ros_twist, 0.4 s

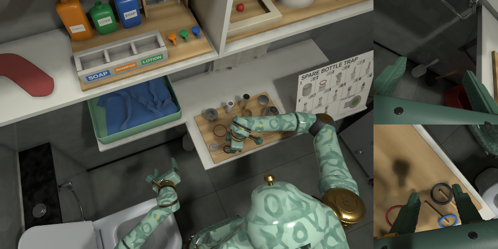R 455 -126 862, 0 -1 -100, -88 48 0, 48. L 478 193 845, 81 -16 -56, 10 -91 41, 84. Base. Camera 163 199 1898, 41 -14 -90, -35 -94 -1

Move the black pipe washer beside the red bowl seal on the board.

right_twist: {linear: {x: 0.001, y: 0.004, z: -0.005}, angular: {x: 0.00, y: 0.00, z: -0.02}}
right_gripper: {position: 0.048}
left_twist: {linear: {x: -0.001, y: 0.000, z: -0.001}, angular: {x: 0.00, y: 0.00, z: 0.00}}
left_gripper: {position: 0.084}
cmd_vel: {linear: {x: 0.000, y: 0.000}, angular: {z: 0.000}}
